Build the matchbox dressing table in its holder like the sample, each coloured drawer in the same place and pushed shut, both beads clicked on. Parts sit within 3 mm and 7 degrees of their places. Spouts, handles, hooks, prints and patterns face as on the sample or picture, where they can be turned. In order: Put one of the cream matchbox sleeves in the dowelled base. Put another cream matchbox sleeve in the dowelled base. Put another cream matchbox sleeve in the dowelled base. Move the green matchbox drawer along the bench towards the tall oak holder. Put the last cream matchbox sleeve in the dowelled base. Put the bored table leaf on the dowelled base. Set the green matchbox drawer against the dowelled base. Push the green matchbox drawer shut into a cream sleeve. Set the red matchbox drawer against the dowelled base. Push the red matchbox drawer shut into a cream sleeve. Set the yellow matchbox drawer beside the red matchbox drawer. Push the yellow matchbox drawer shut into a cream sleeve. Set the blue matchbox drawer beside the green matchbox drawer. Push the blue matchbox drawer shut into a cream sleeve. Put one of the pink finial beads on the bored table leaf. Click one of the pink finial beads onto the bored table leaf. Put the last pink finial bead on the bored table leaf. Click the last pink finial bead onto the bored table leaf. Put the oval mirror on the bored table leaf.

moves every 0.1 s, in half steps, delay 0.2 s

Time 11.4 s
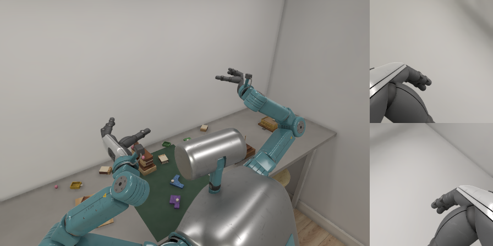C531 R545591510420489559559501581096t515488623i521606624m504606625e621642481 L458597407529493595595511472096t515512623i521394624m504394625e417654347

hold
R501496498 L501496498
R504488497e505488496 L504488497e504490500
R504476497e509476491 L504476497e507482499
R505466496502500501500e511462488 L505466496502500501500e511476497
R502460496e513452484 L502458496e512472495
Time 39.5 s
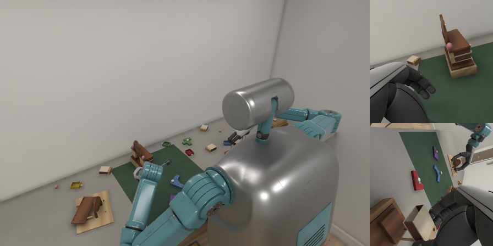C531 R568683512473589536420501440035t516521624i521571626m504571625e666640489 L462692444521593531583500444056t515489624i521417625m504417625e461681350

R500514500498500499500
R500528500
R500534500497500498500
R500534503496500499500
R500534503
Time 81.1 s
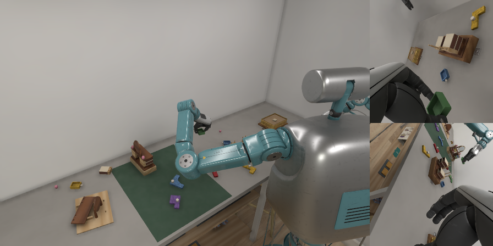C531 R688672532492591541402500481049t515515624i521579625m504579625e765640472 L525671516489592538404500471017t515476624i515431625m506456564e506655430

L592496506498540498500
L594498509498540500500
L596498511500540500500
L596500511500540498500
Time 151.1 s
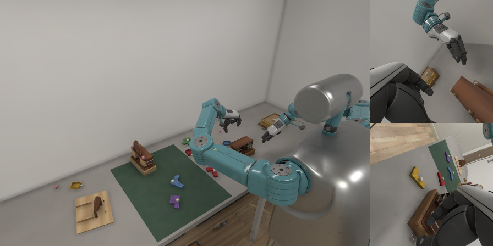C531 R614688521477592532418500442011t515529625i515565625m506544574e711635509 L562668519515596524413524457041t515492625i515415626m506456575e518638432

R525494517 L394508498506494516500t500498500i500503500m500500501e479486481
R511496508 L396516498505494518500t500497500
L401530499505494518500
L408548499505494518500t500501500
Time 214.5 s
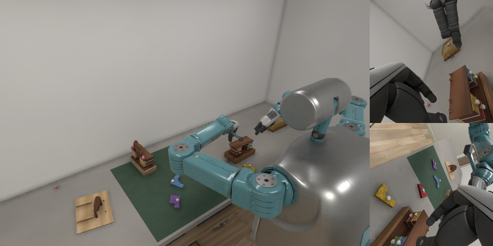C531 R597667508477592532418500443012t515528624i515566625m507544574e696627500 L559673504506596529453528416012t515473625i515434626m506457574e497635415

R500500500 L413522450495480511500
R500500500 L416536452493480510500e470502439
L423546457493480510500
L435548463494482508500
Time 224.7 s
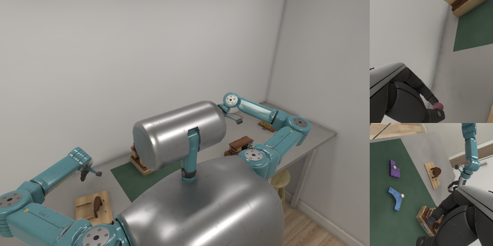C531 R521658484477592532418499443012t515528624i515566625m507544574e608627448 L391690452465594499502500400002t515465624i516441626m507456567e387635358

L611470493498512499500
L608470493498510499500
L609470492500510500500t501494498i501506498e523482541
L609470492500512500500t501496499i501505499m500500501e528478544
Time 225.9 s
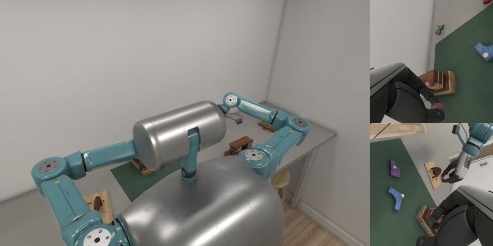C531 R521658484477592532418500443012t515528624i515566625m507544574e608627448 L459672447466594508478500402002t515466625i516441626m507456567e404626382

L544486497498506499500
L524494497
hold
hold
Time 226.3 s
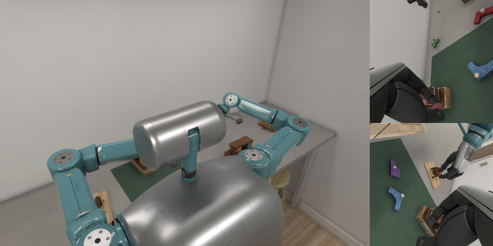C531 R521658484477592532418500443012t515528624i515566625m507544574e608627448 L471668446467594509474500403002t515466625i516441626m507456567e412623389

L500500500
hold
B500498500
B500493500
Lt502494498 B500485500
B500477500
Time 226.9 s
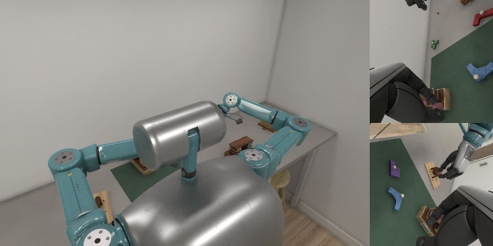C531 R521658484477592532418500443012t515528624i515566625m507544574e608627448 L471668446467594509474500403002t515466625i516441626m507456567e413623389

R503502502 B500469500
B500463500
B500456500
B500450500
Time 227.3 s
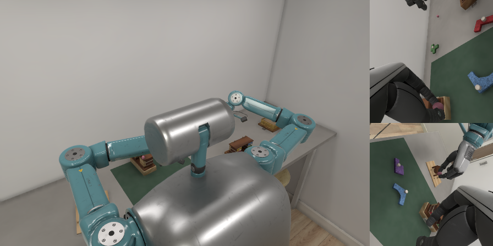C531 R530658491477592532418500443012t515528624i515566625m507544574e620627456 L480668453467594509474500403002t516465624i516441626m507456567e424623397

L502500501502500501500 B500445499
B500441499
B500437500
B499433500
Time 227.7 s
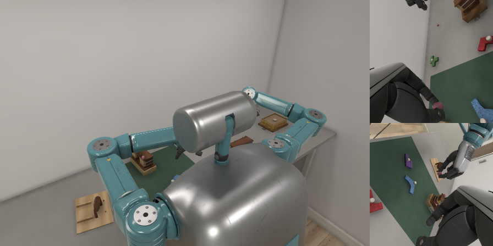C531 R546658502478592532418500443012t515528624i515566625m507544574e634627465 L496668464467594509474500403002t516465624i516441626m507456567e438623407

B499431500
L502500501 B500430500
B500429500
B500429499
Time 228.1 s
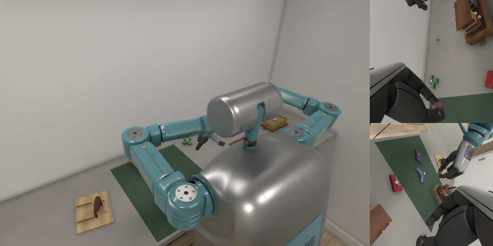C531 R570658518477592532418500443012t515528624i515566625m507544574e657627482 L520668480467594510474501404002t516465624i516441626m507456567e462623423

Lt500495499 B500430499
B500433500
B500436500
B500439500
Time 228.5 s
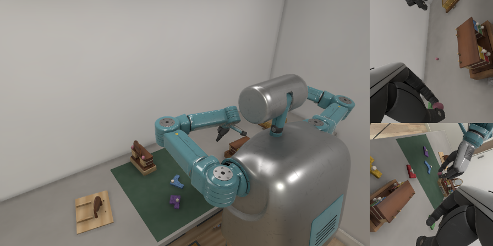C531 R596658536477592532418500443012t515528624i515566625m507544574e683627500 L546668499466594510474500404002t516465624i516441626m507456567e487623442

B500443500
B500449499
B500455499
B500461500
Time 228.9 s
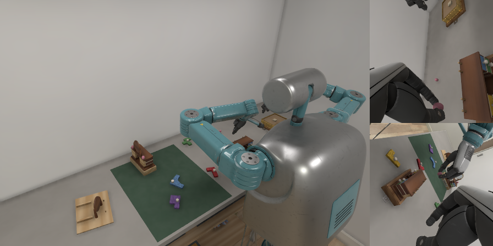C531 R621659554477592532418499443012t515528624i515566625m507544574e710627518 L570668516466594510474500404002t515466625i516441626m507456567e514623460

B500467500
B500474500
B500482500
B500490500
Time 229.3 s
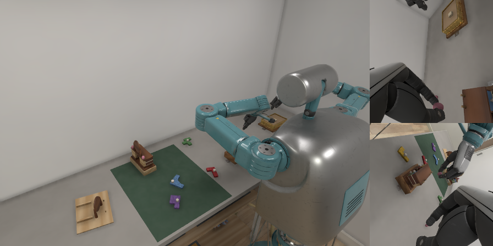C531 R633659562477592532418499443012t515528624i515566625m507544574e720627525 L583668524466594510473500404002t515466625i516441626m507456567e524623468

hold
hold
L499516502
L500532503
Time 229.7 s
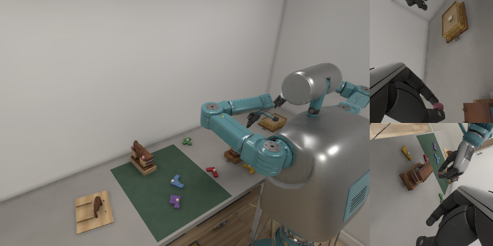C531 R637659565477592532418499443012t515528624i515566625m507544574e724627528 L587668527466594510473500404002t515466625i516441626m507456567e528623471

L502544504
L502544504498498499500
L500540503
L500530500500500500500
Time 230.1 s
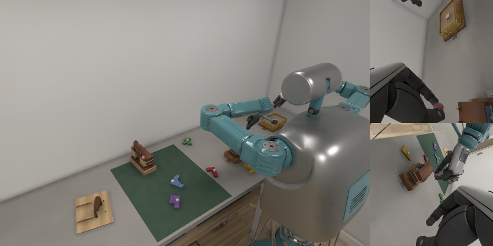C531 R637658565478592532418500443012t515528624i515566625m507544574e724627528 L587675528467594509474500404002t515466625i516441626m507456567e529628471

L500516500
L500506500
hold
hold
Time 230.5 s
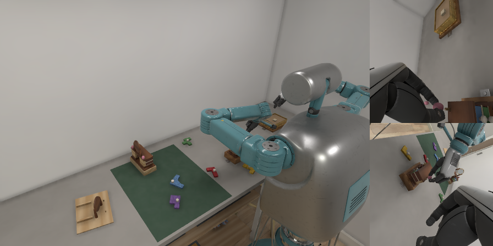C531 R637658565478592532418500443012t515528624i515566625m507544574e724627528 L587680528467594509474500403002t515466625i516441626m507456567e529630471

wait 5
L497504500
L496508499
L497510500
L499508502
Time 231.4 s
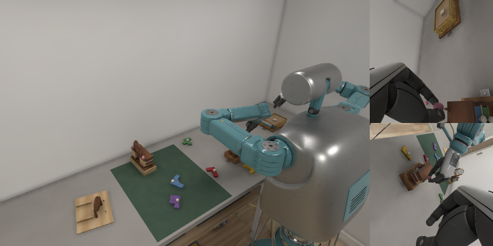C531 R637658565478592532418500443012t515528624i515566625m507544574e724627528 L587681528467594509474500403002t515466625i516441626m507456567e529630471

L500506500
L500506500
L498508499
L500506500
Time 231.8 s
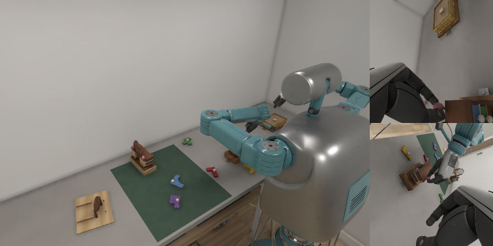C531 R637658565478592532418500443012t515528624i515566625m507544574e724627528 L586682528467594509474500403002t515466625i516441626m507456567e529632471

L500504500
hold
hold
hold
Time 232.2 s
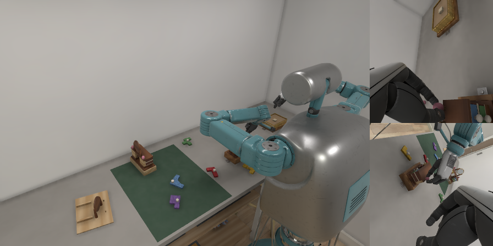C531 R637658565478592532418500443012t515528624i515566625m507544574e724627528 L586683528467594509474500403002t515466625i516441626m507456567e529632471

L500504500
L498508499
hold
L500502500
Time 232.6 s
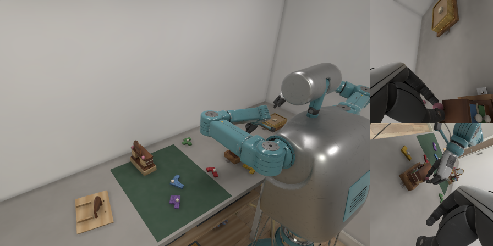C531 R637658565478592532418500443012t515528624i515566625m507544574e724627528 L586684528467594509474500403002t515466625i516441626m507456567e529632471

hold
L500500500498500499500
hold
L500500500
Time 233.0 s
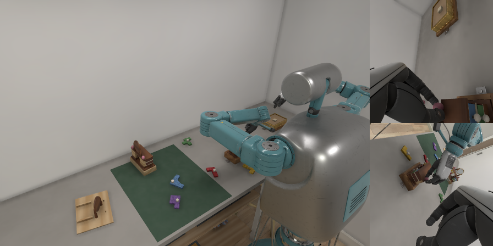C531 R637658565478592532418500443012t515528624i515566625m507544574e724627528 L586684528467594509474500403002t515466625i516441626m507456567e528633471

Lt501497499i500503499
Lt500501500i500501500
Li500499500
Lt500502500i500498500
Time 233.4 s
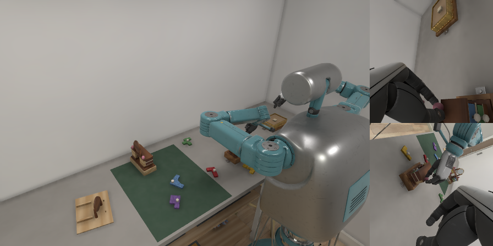C531 R637658565478592532418500443012t515528624i515566625m507544574e724627528 L586684528467594508474499403003t515466625i516441626m507456567e528633471

Lt500502500i500497500
Lt500503500i500497500
Lt500503500i499496500m500500502
Lm500501504
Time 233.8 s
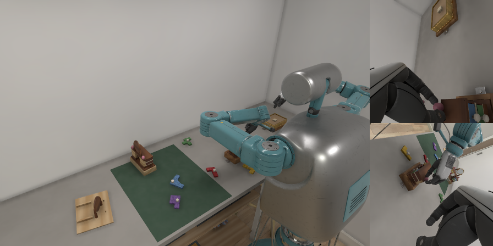C531 R637658565478592532418500443012t515528624i515566625m507544574e724627528 L586684528467594508474499403006t515468625i516438626m507456568e528633471

Li499499499m500501505
hold
hold
Lm499499502
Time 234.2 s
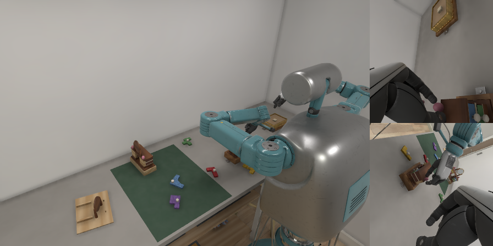C531 R637658565478592532418500443012t515528624i515566625m507544574e724627528 L586684528467594508474499403009t515470625i515436626m507457572e528633471

L500494500
L502480501
L502476501
Le502484501
hold
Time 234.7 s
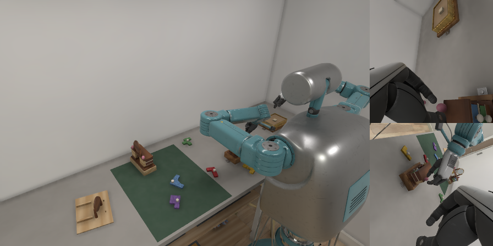C531 R637658565478592532418500443012t515528624i515566625m507544574e724627528 L586682528467594508474500403009t515470625i515436625m506456574e528632471

hold
hold
Lt500494500i500505500
hold
Lt500494500i501505500
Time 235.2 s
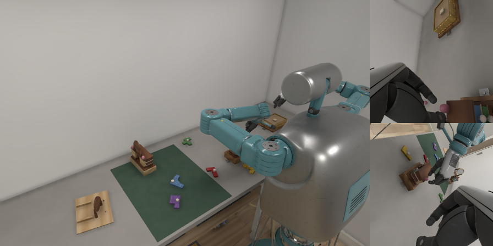C531 R637658565478592532418500443012t515528624i515566625m507544574e724627528 L586681528467594508474499403009t515470625i515436625m506456574e529630471

Lt500494500i501505500
Lt500495500i501505500
Lt500495500i500505500
Lt500494500i500505500
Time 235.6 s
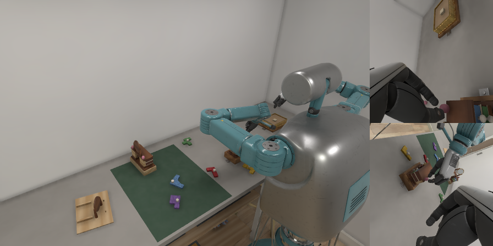C531 R637658565478592532418500443012t515528624i515566625m507544574e724627528 L586681528467594508474499403000t515462625i516443626m506456574e529630471

Li500505500
Lt500495499i500503499
Lt501491497i502509497m500500498
L502500501i501507497m500500497
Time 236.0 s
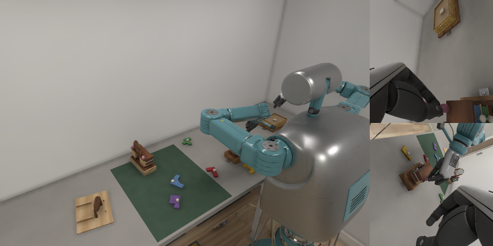C531 R637658565478592532418500443012t515528624i515566625m507544574e724627528 L586681528467594508474499403000t515459625i516446626m506456574e529630471

L502504501
L500506503t500493498i501507498m501500497
L500510503m501500497
L499514502t501492498i501508498m500500497
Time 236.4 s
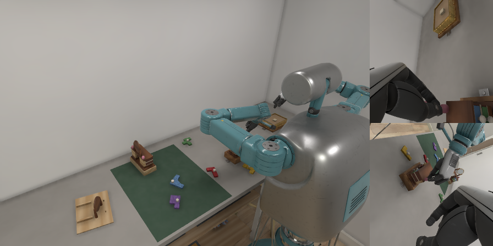C531 R637658565478592532418500443012t515528624i515566625m507544574e724627528 L587681528467594508474500403000t515457625i516447626m506456571e529630471

L497516500m500500497
L496520502m500500497
L494526501
L494530501i501509497m500500499
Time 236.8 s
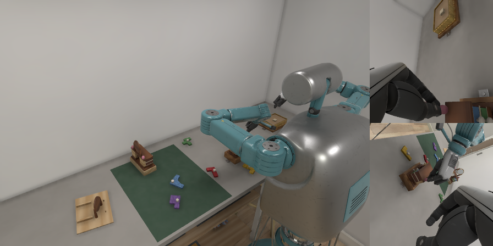C531 R637658565477592532418500443012t515528624i515566625m507544574e724627528 L587682529467594509474500403000t513457625i516447626m506456568e529631471

L492534501t504492498m500500501
L492534501
L492534501497498500500
hold
